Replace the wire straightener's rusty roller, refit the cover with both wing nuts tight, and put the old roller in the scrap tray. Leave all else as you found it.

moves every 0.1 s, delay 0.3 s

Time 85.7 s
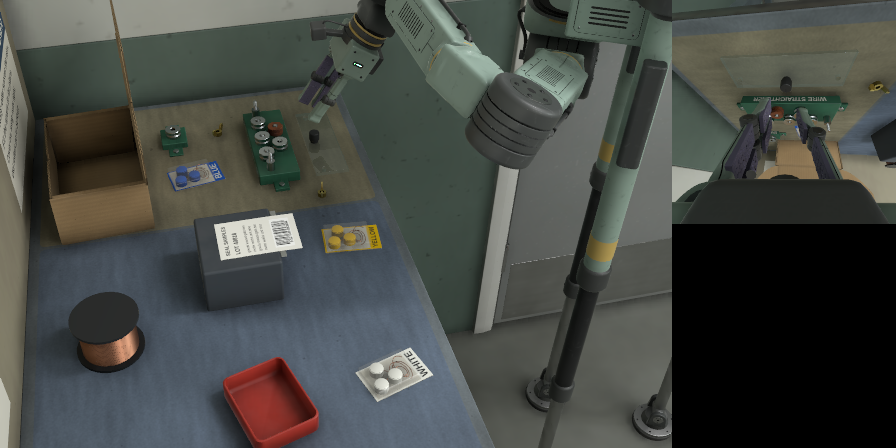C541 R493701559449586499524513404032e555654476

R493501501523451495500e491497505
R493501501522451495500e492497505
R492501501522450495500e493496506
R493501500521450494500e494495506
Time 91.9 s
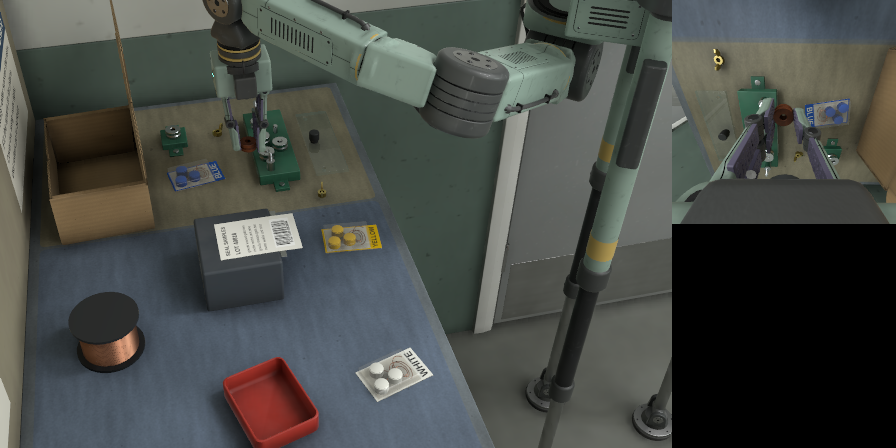C541 R464702527500600500403500477024e543652484

R496540490e500519494
R500534500
R501521501
R500508501500500500500
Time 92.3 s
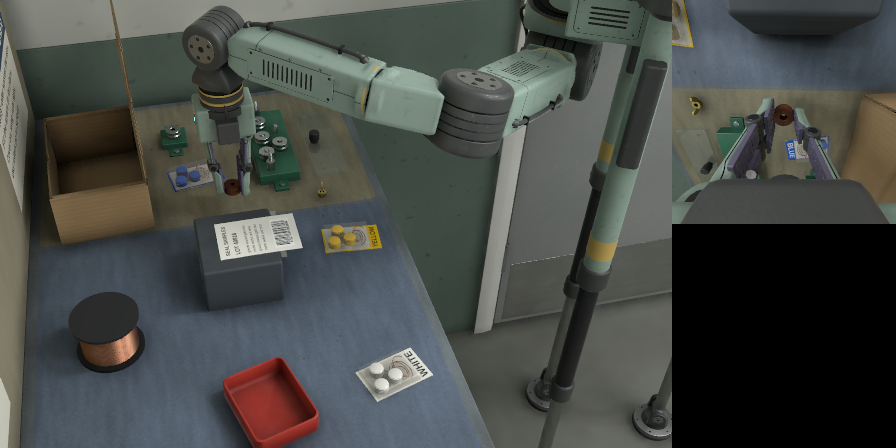C541 R460713514500600500403500477024e544658480

hold
hold
hold
R500501500500500500512
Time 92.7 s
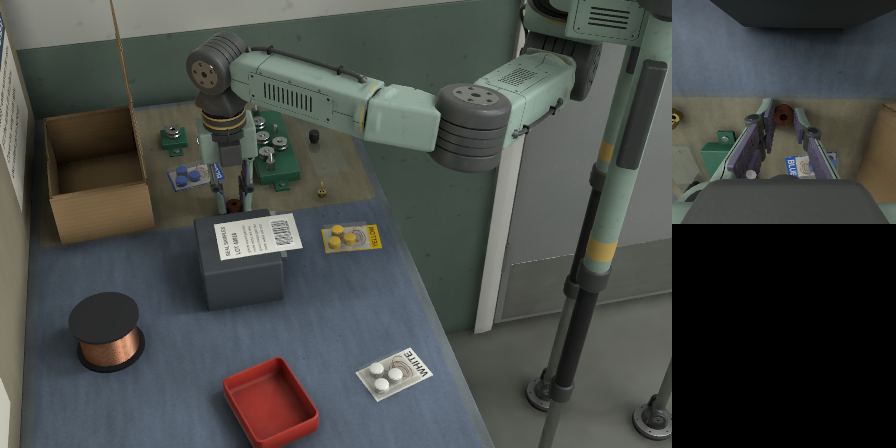C541 R461719514500600500403500477024e544661480

hold
hold
hold
hold
hold
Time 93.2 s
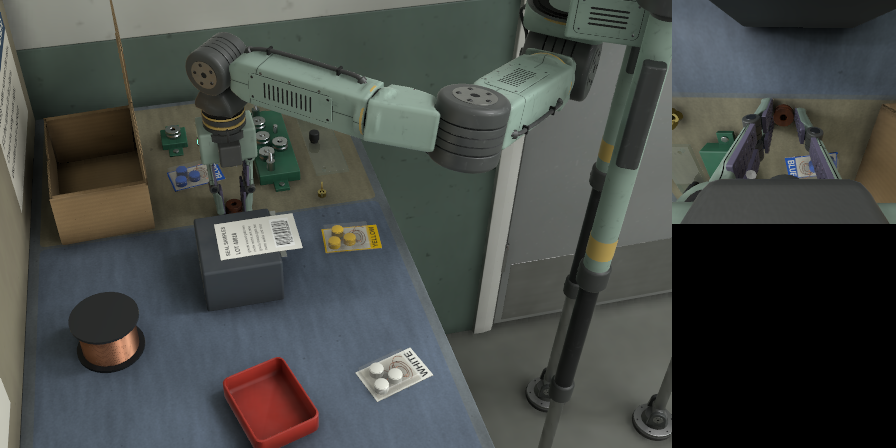C541 R461719514500600500403500477035e544661480

R500491500
R500475500
R494466510500500500504
R483470527e479483520
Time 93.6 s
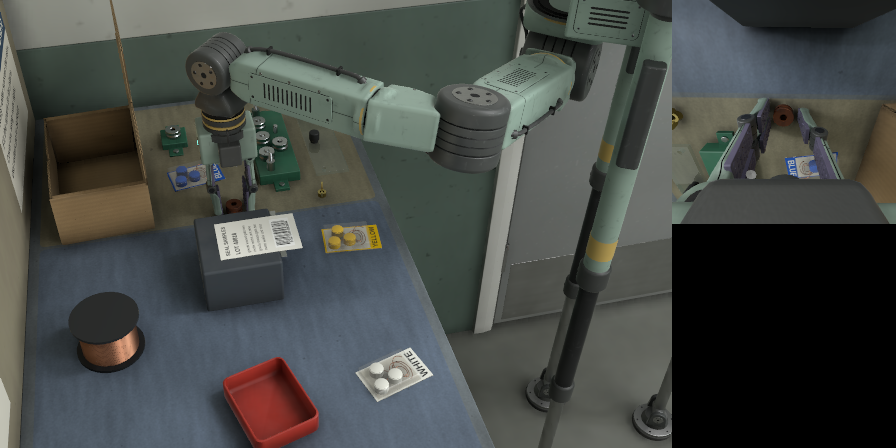C541 R461717514500600500403500477036e544661480

R473481543e466488530
R468492551e460495536
R467499554e460500539
R465501556e460501544
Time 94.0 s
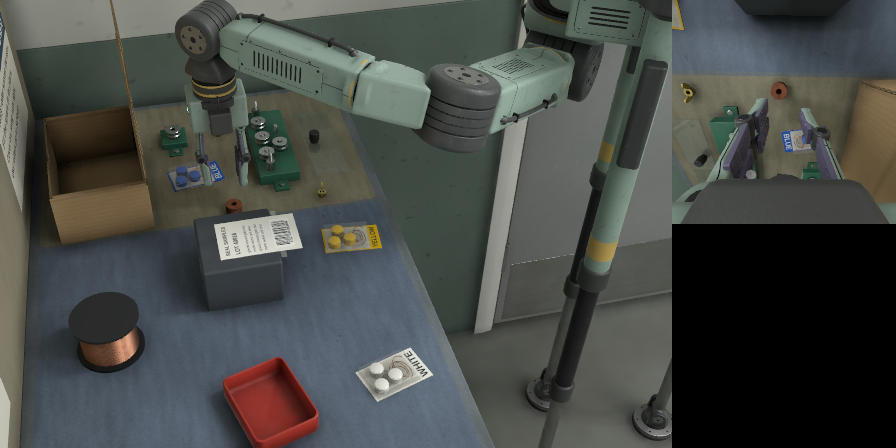C541 R453706526501600500403501477040e536655487

R465501556
R466500556
R471504547
R480510532
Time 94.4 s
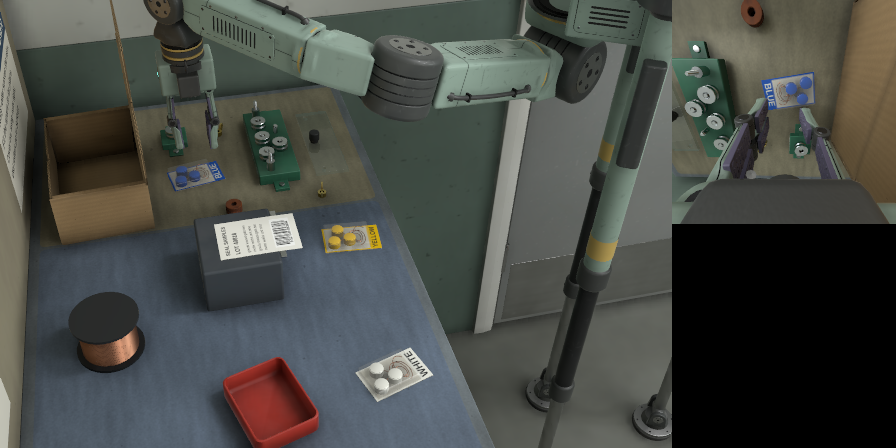C541 R440706547501600500403501477040e519656505

R488512517
R495507506
R499502501
hold
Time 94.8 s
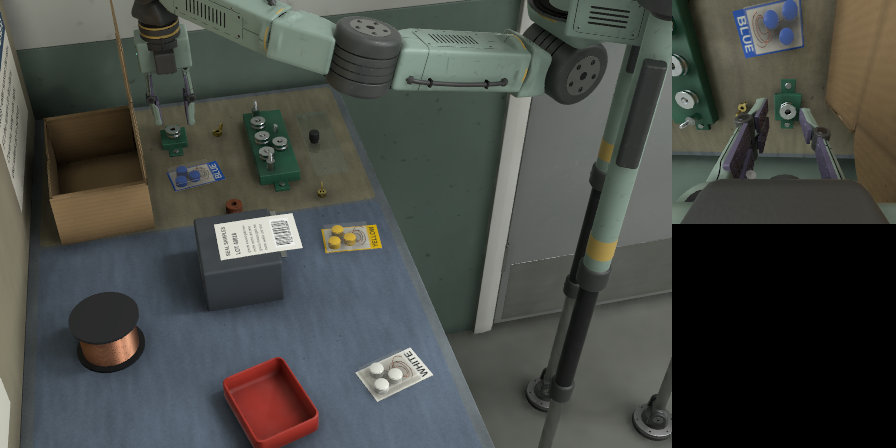C541 R431709561501600500403501477040e510659520

hold
R498508500500500501496
R497516501e500503499
R498518501e500506498
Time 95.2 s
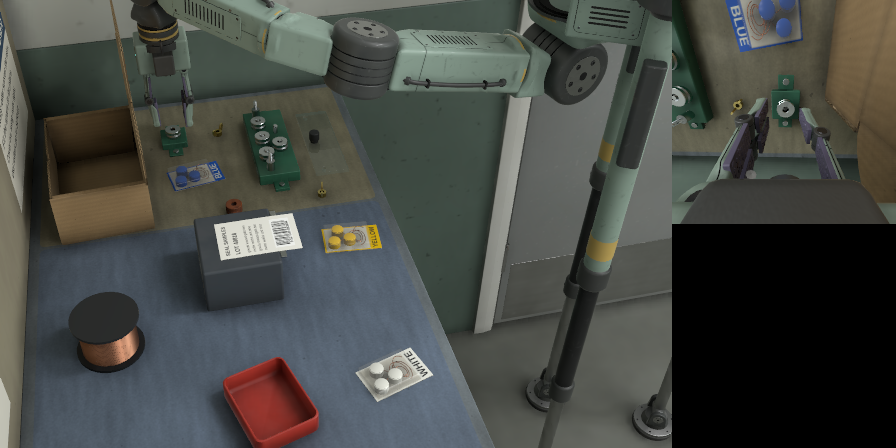C541 R431710561500600500403500477040e510659520

R499512500e500505498
R500506500
hold
hold
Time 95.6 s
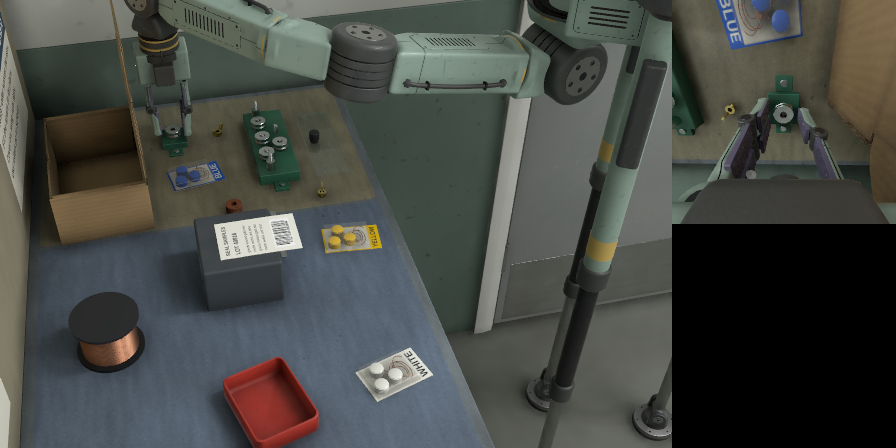C541 R430715562500600500403500477036e510661519

R500500500500500500483
hold
hold
hold
hold
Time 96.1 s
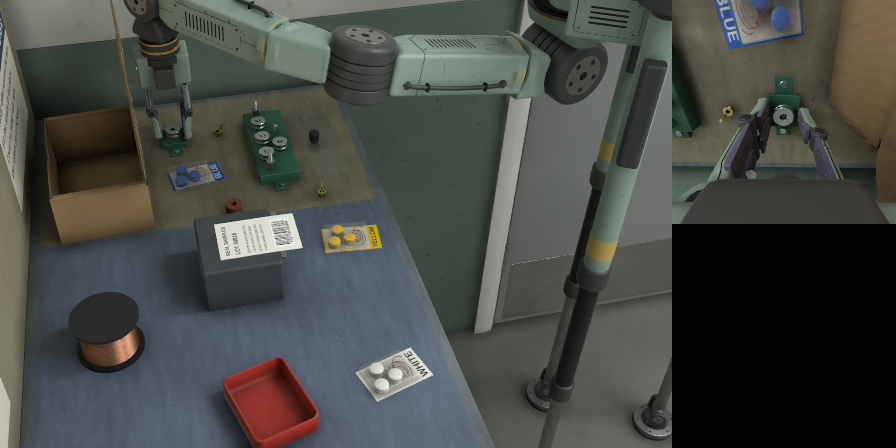C541 R430716562500600500403500477030e510661519

hold
R500500500500500500493
R500500500500500500504
hold
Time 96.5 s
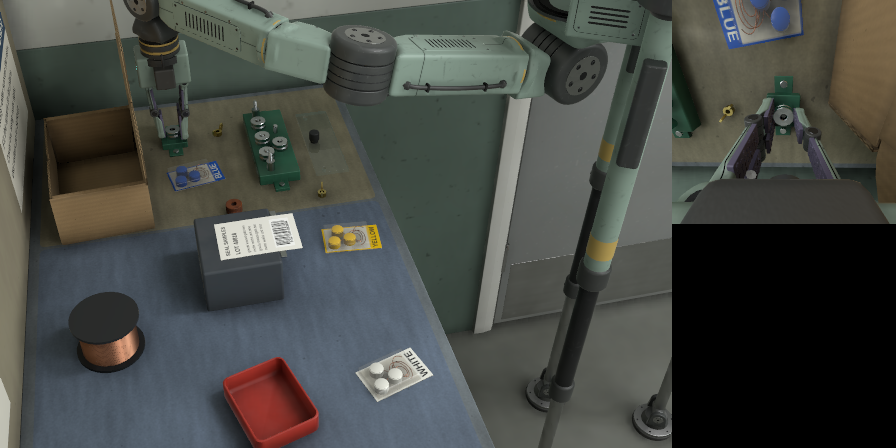C541 R430716562500600500403500477024e510661519

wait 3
R500491500
R501481500
R506467500
R515462499
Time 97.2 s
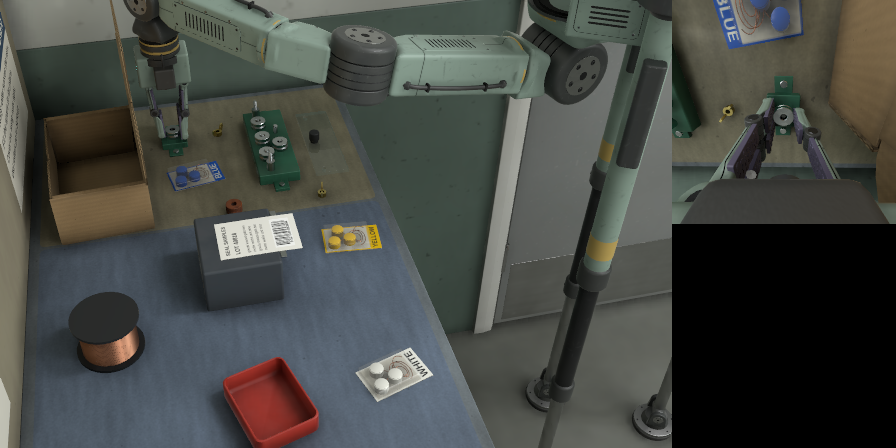C541 R430716562500600500403500477024e510661519

R534472499e519479475
R553489498e528483459
R563499498e532489455
R566501498e533492458
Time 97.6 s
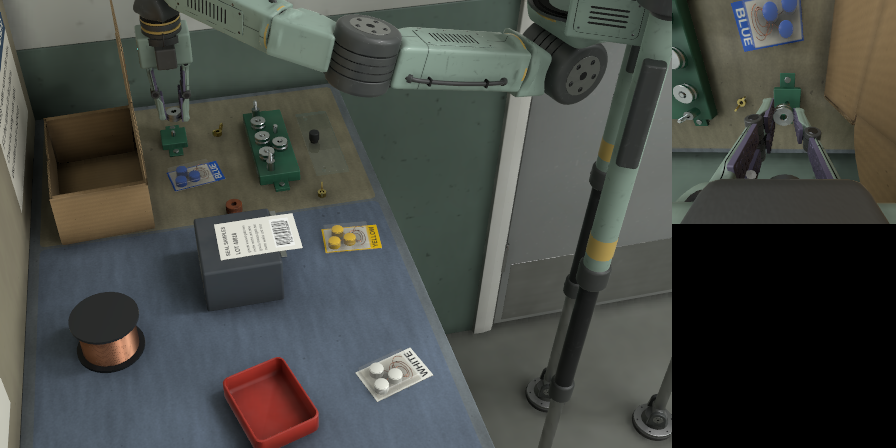C541 R437702562499600500403499477024e514654515

R566502499e532494463
R559504499e529495470
R542514499e519502479
R520523499e508508488
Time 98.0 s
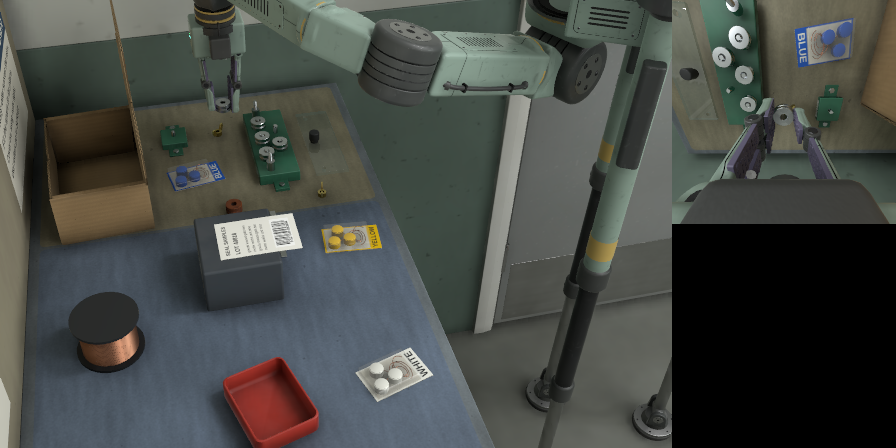C541 R463702561498600500403498477024e528650498

R506519501
hold
R501500500
hold
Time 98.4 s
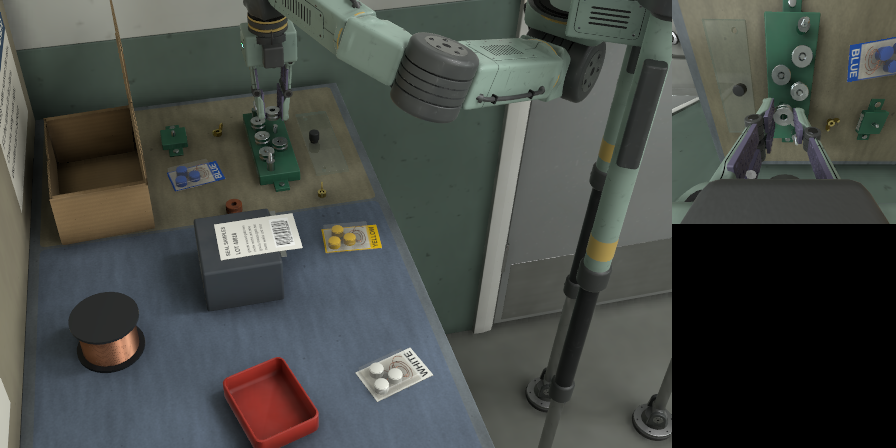C541 R475709561500600500403500477024e533651492

R500501500
R500503500
R500505500
R500505500
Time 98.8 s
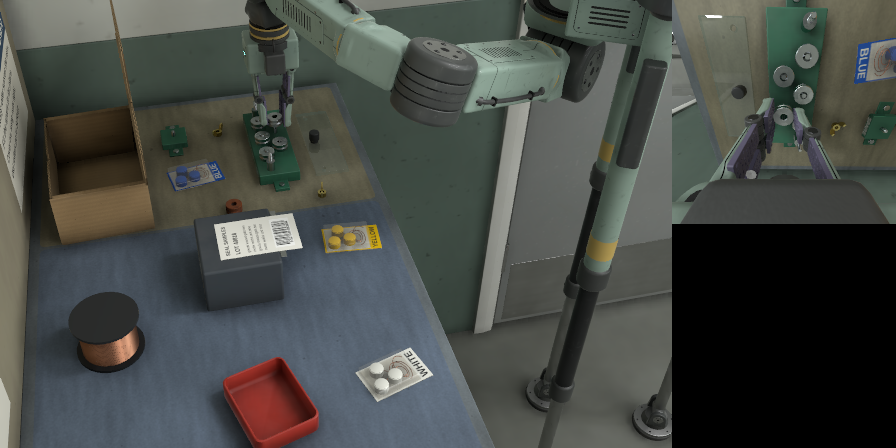C541 R475709561500600500403500477024e533651492

R500505500
R500506500500501500500
R500507499
R500506500
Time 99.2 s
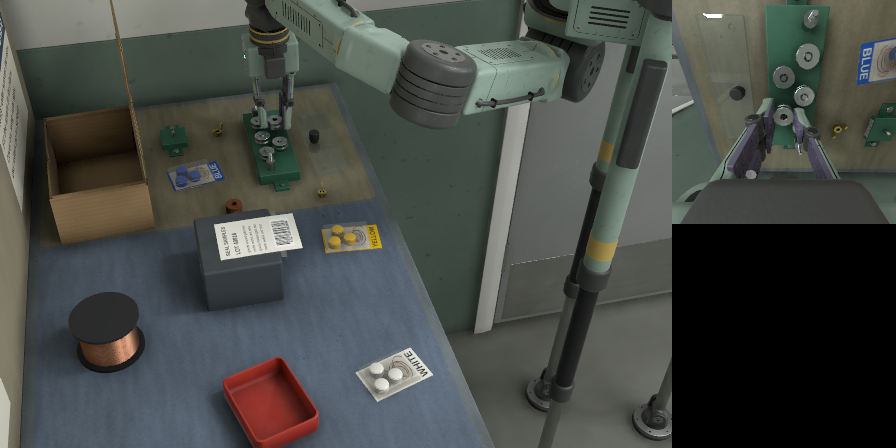C541 R475711561500600500403500477024e533652491

R500505499
R500505499
hold
hold
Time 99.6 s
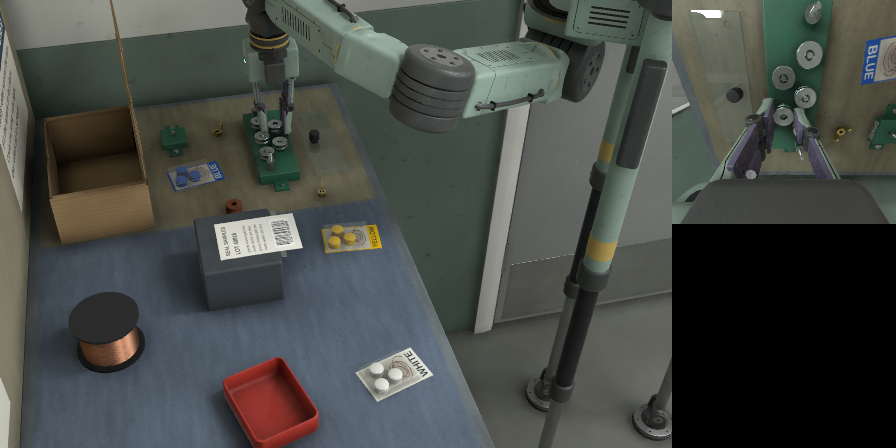C541 R475713561500600500402500478024e532654491

R500502499500500500510
R500502499500500500509
R500501500
hold
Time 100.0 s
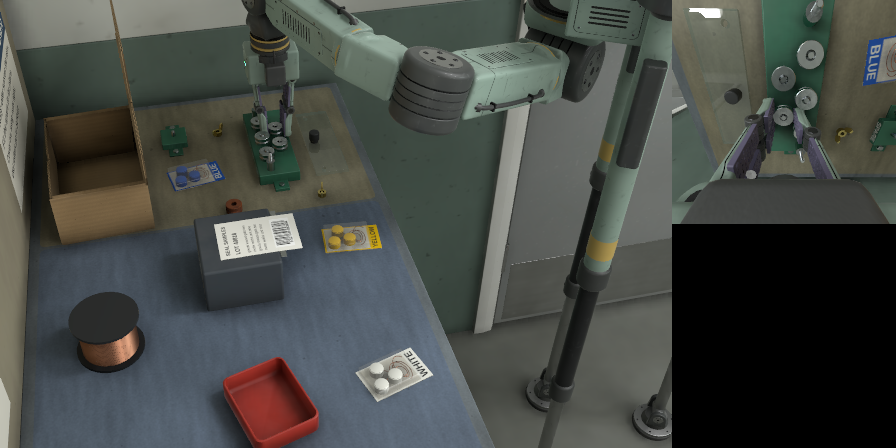C541 R475714561500600500402500478024e532654491

hold
R500493500
R500484500
R501474500500507501500
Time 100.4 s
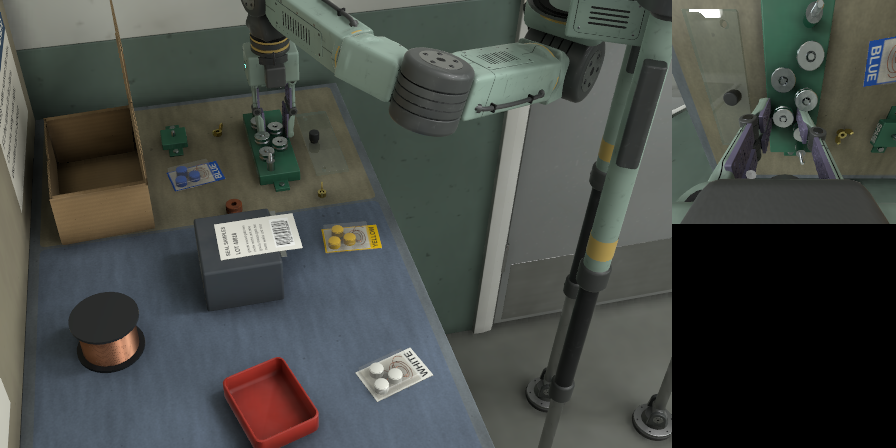C541 R475714561500600500402500478033e532654491

R503469500500517502500e505488501
R505476499499532503500e506493498
R506488499498546504500e505504494
R507498499497553505500e503513492
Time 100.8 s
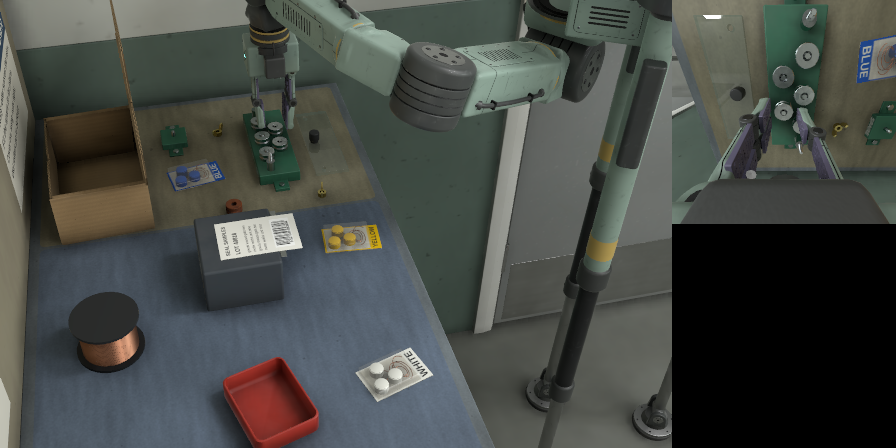C541 R475707561499600500401499484033e534651491

R507500500496555505500e503515491
R507500500495554505500e504513491
R507500499494555505500e504513492
R507499499492555506500e505511492
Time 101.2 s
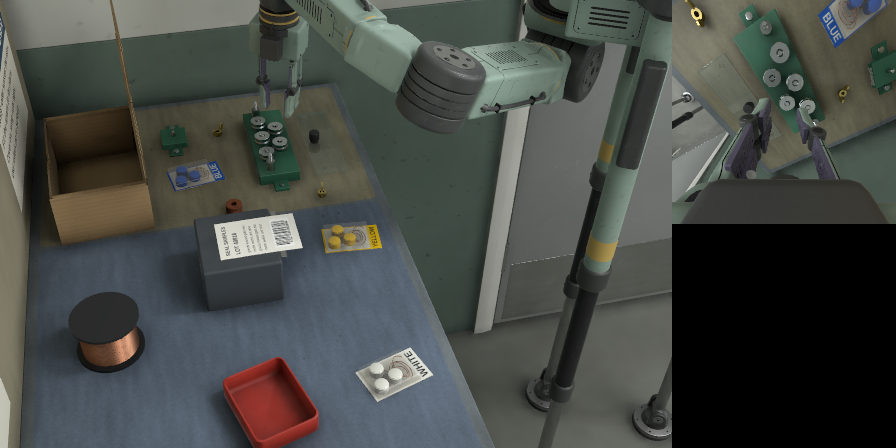C541 R478702561491600500416493554033e535654488

R507499499491554506500e505510493
R507499500490554505500e505509493
R507500499489555504500e505508494
R507500499488554505500e505509494
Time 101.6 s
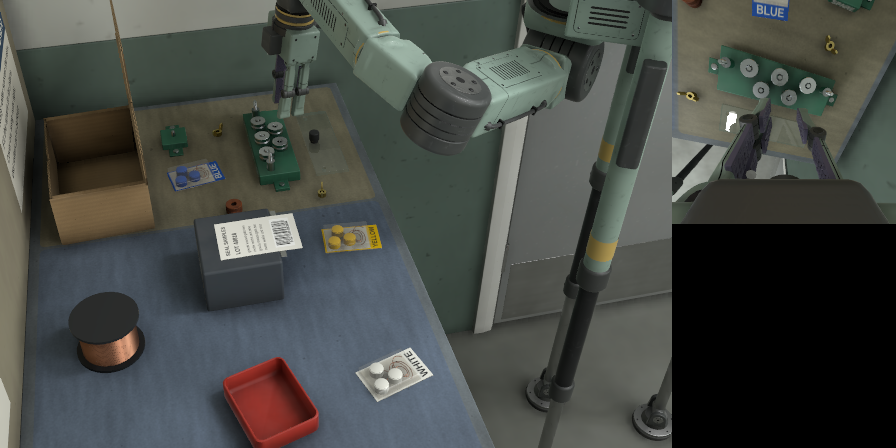C541 R481702560483599499470495595033e537659485

R508500499487554505500e506508494
R507499499486553505500e506507494
R507499499484553505500e506504495
R507499499483552505500e505506495
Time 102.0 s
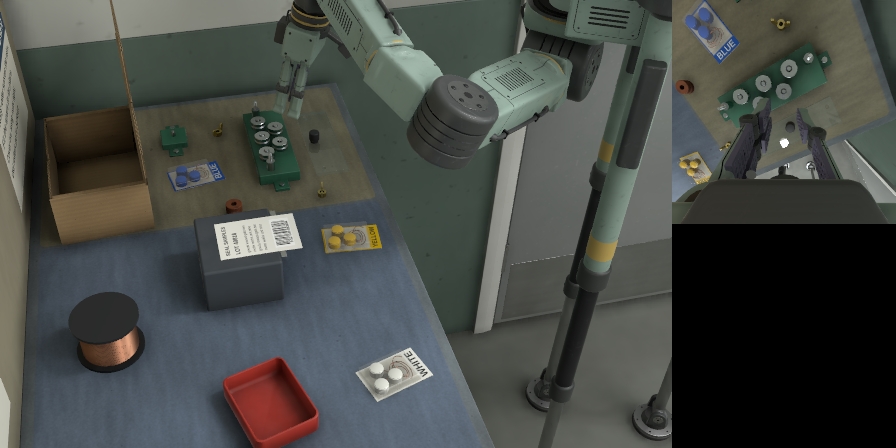C541 R484702560475597499545512589033e540663482

R507499500482552505500e505506495
R507499499482552505500e508503495
R507500499481551504500e509501494
R507500499479550504500e508500494
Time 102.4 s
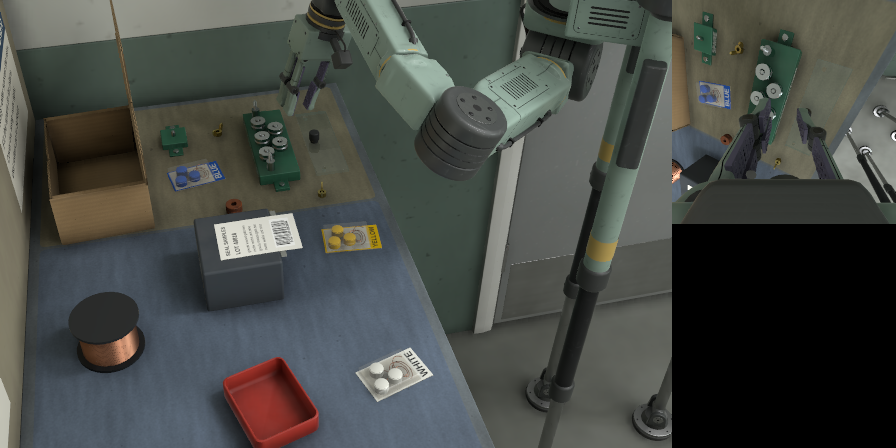C541 R487701560466594499592533520033e542665480

R507499500478551505500e507500496
R507499499477550505500e508500495
R508499499476550505500e509500495
R508501499475549505500e510499495
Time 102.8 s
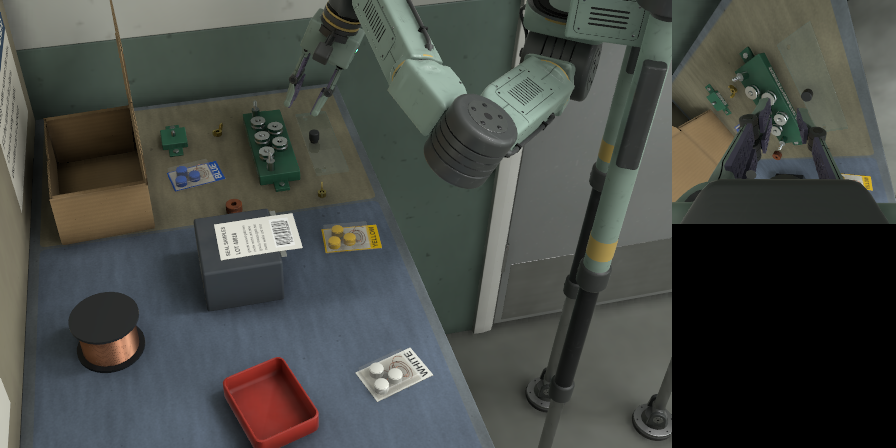C541 R490701559459591499577534446033e546665478

R507504499475548505500e511500495
R505513500480536503500
R503523499490518501500
R501521500497506500500
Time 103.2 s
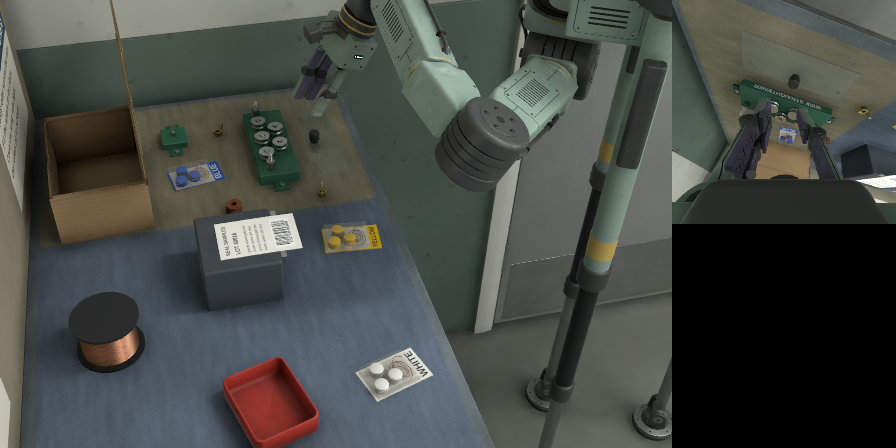C541 R493701559451587499520509402033e550665475

R500510500
hold
hold
R499509501500499500497
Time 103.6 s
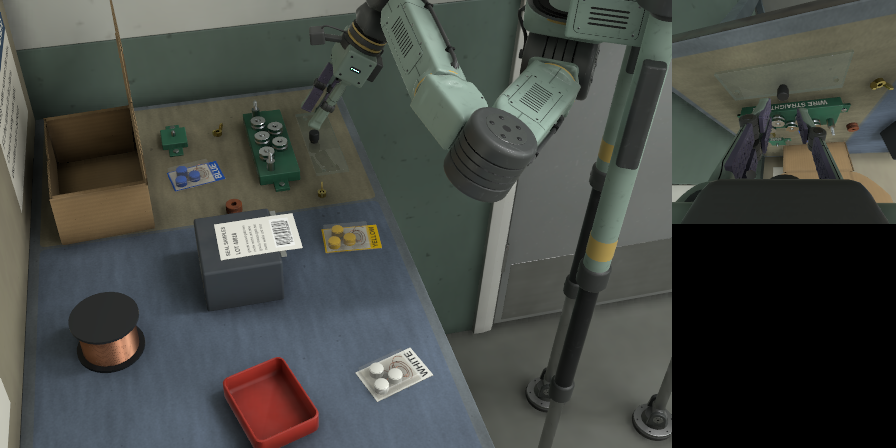C541 R494708559450587499503500400033e551669474

R498518501
R498519501
R499514501
R500507500
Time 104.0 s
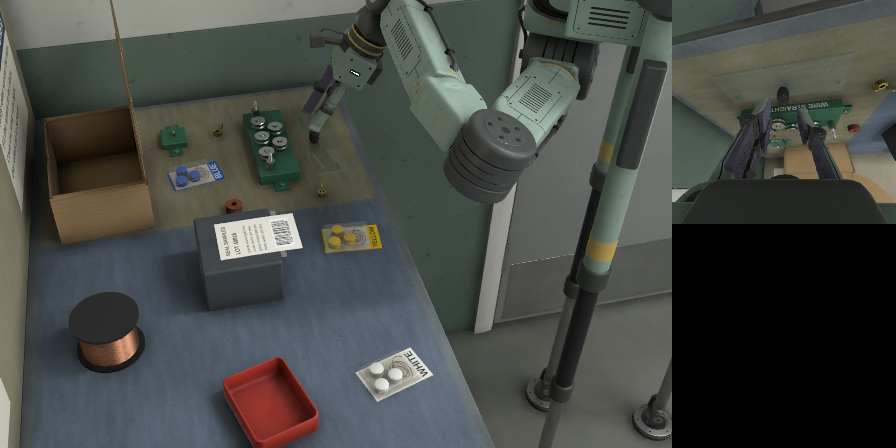C541 R493712559450587498504500400030e550670475

hold
R500500500
R500500500500500500478
hold
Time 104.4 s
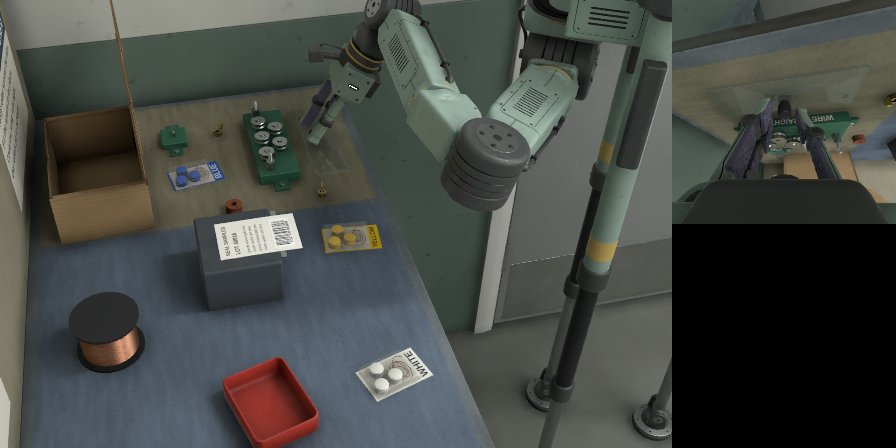C541 R493716559450587498504500400030e550672474

hold
hold
hold
hold
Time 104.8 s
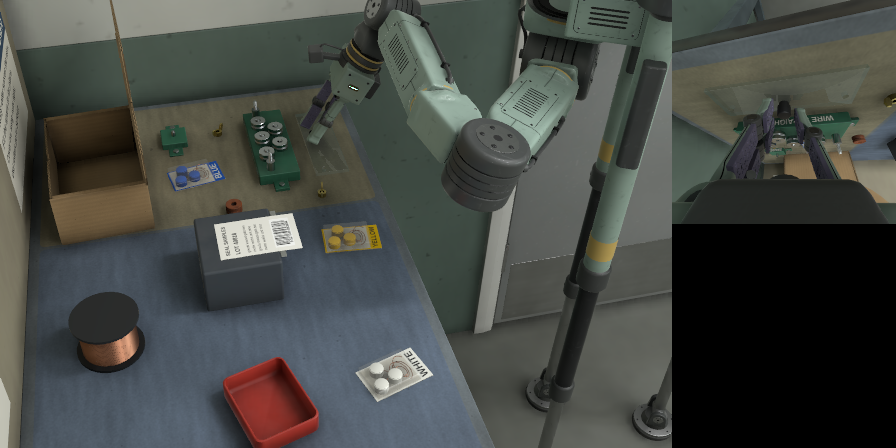C541 R493716559450587498504500400019e550672474

hold
hold
hold
hold
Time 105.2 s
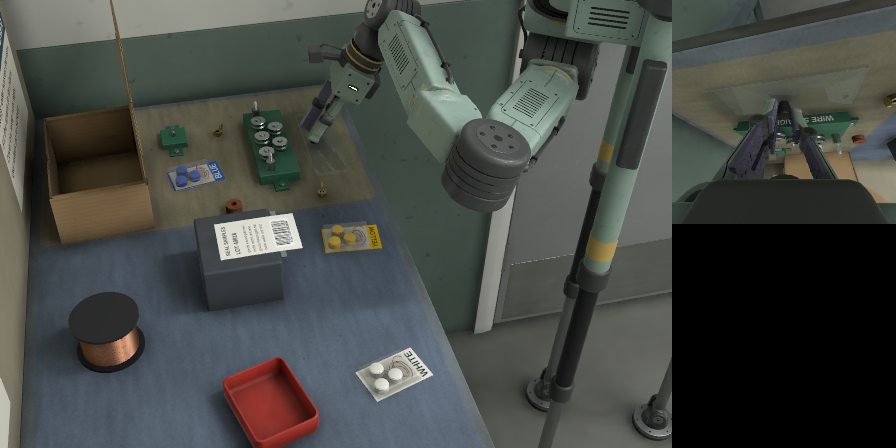C541 R493716559450587498504500400016e550672474

R500484500
R498468500
R490456498e499477504
R478457495
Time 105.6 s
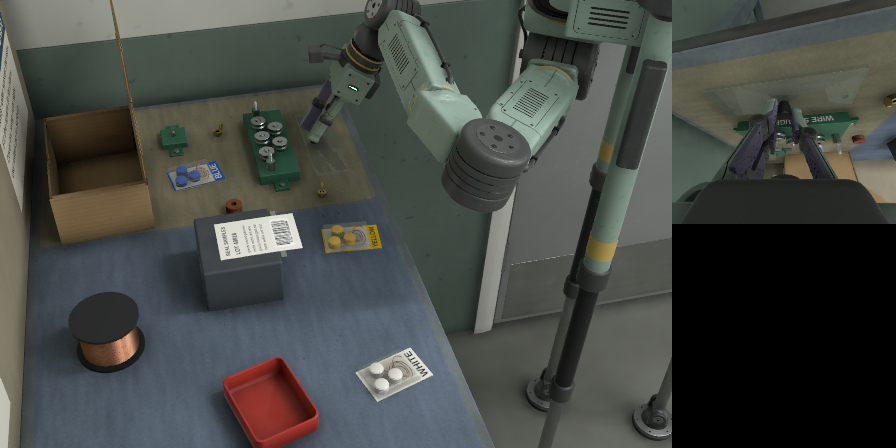C541 R493714559450587498504500400016e550671475

R461471490
R450490488
R455506489
R472513493e494508502
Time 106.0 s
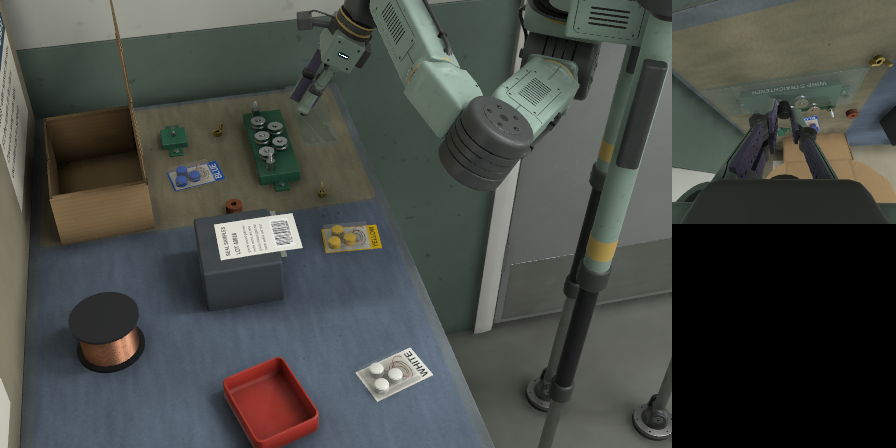C541 R485698557450587498504500400016e548664477

R487510497e499505499
R496505499e501501499
hold
hold
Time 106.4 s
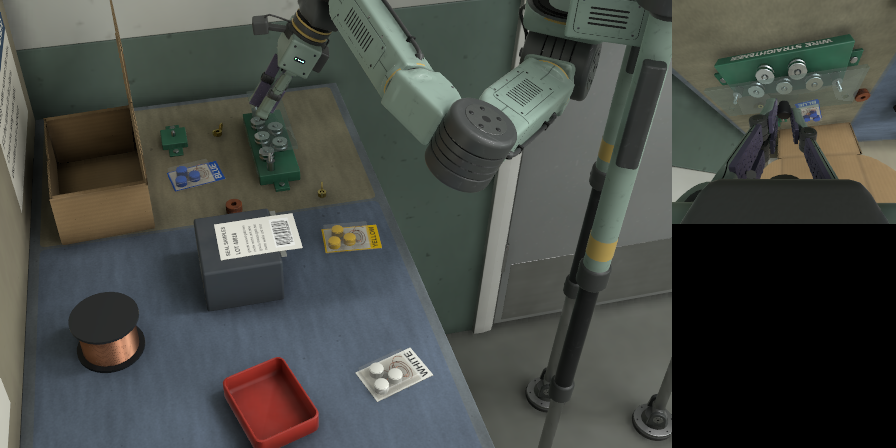C541 R471701554450587498504500400016e545667478

hold
R501502501
R501504501
R500506501
R500506500
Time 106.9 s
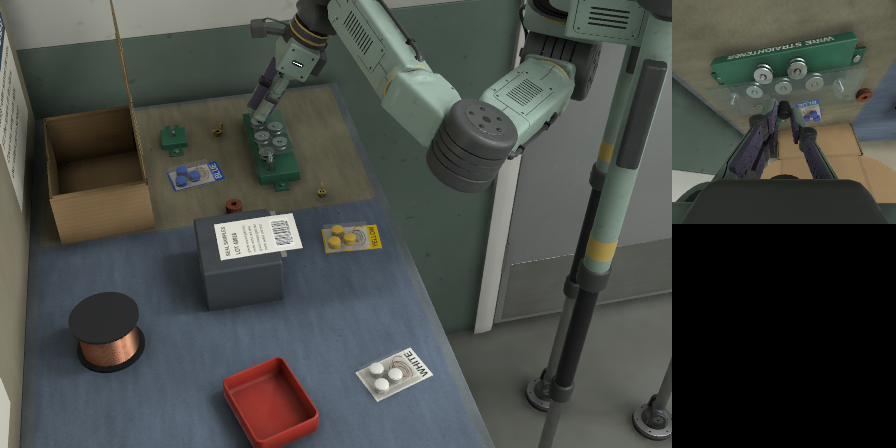C541 R471701554450587498504500400016e545667478

R500506500
R500506500
R500506500
R500506500
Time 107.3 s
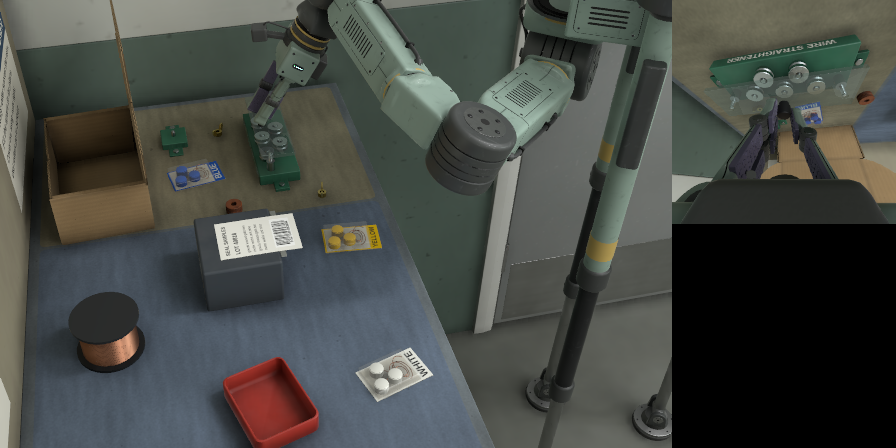C541 R471704554450587498504500400016e545668478

R500504500
R500502500
hold
hold
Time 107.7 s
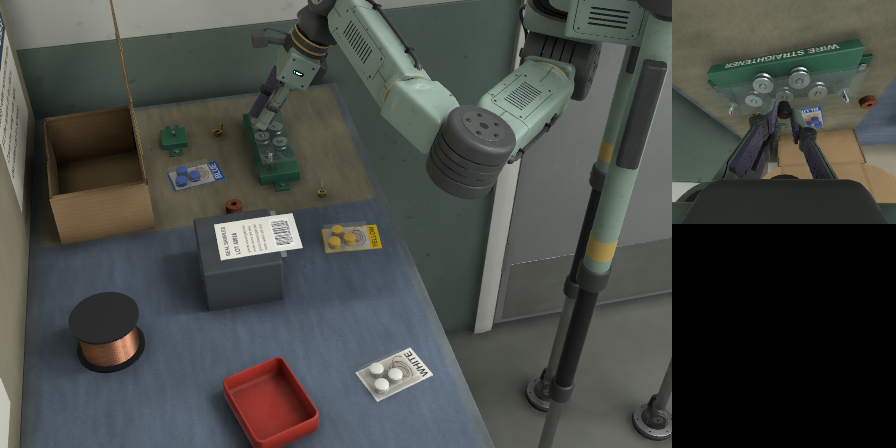C541 R471706554450587498504500400016e545670477

R501500500500499500513
hold
R500500500500500500500
hold
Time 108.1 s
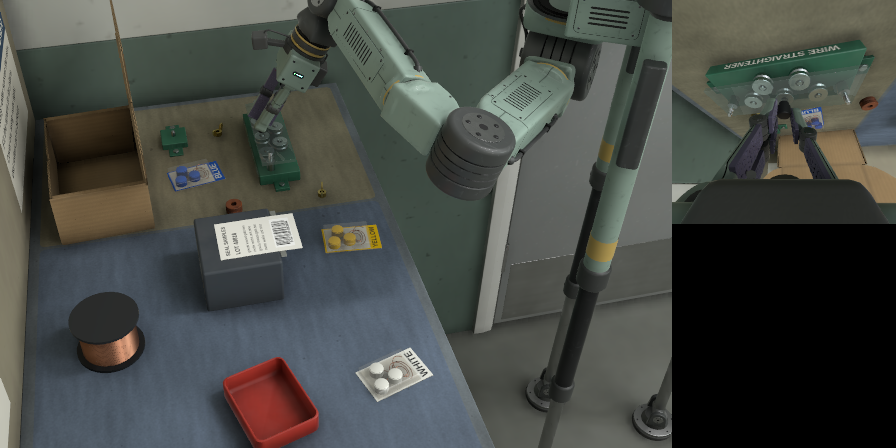C541 R471707554450586498504500400020e545670477

hold
hold
R500495500501499500500
R500480500502497500500
R498473501506490499504
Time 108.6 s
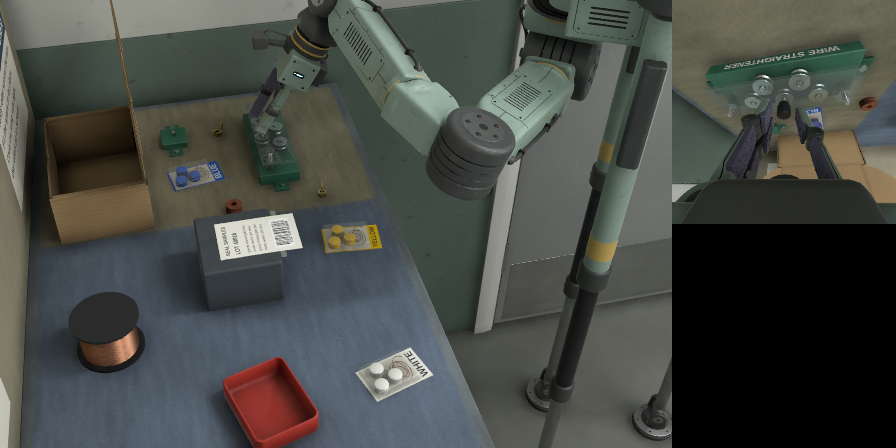C541 R471707554450586498504500400029e545670477

R494481504514474497500e488492509
R491494505522459495500e485496511
R490500506524453494500
R490501505524450494500
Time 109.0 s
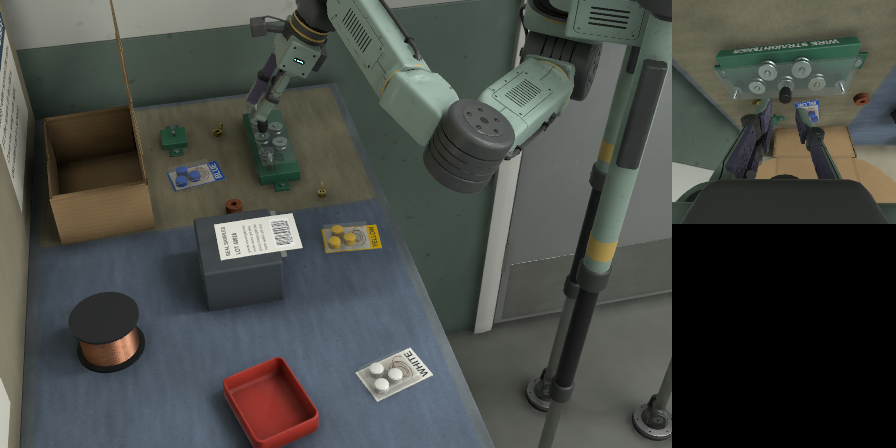C541 R470699555452588498522510403034e543667479

R490501506522450495500e484504511
R490501506521449495500e485500512
R490501506520449494500e485501512
R490501505519450494500e486501512
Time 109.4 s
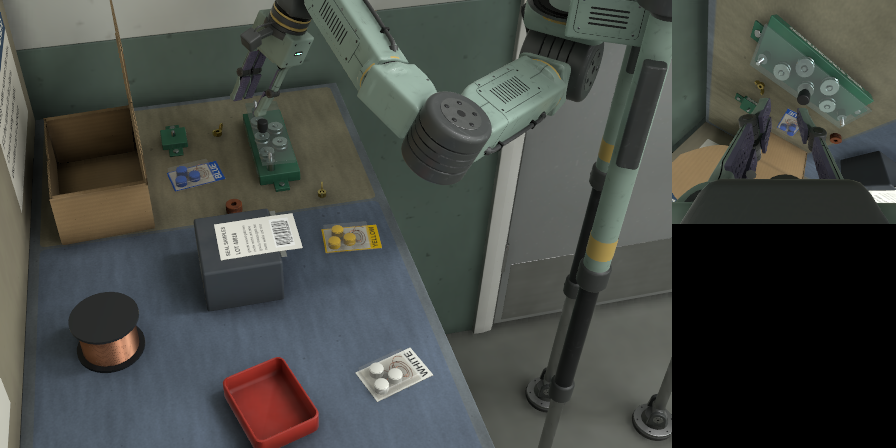C541 R466699557462592498583534456034e536668484

R490501506518448494500e487499512
R491501506516448495500
R491501506515447495500
R490501505513448494500e491489512
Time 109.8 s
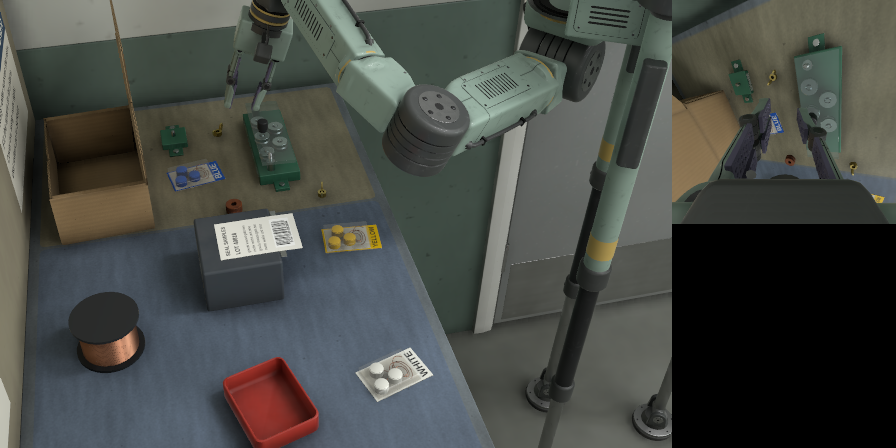C541 R462699559470595499593529521034e530668489

R490501505512447494500e493481512
R490500505511446495500e493484512
R491501506510447495500e491492513
R490501506509447494500e490495514
